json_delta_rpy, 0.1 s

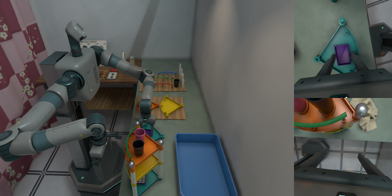R 384 -580 256, 0 0 -100, 0 -100 0, 128. L 513 -141 27, 1 1 -100, -100 8 -1, 65. Base. Camera 668 -1091 1031, -12 80 -59, 99 14 -2

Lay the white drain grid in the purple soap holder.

{"left": {"position": {"x": -0.7, "y": 2.7, "z": 8.8}, "grip": 0.56}}
